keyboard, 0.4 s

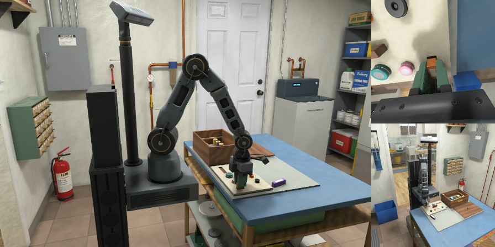R 223 513 944, 0 100 0, 27 0 -96, 15. Base. Camera 561, 0 26 96, 100 1 0

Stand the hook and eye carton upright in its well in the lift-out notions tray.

> f10 x14
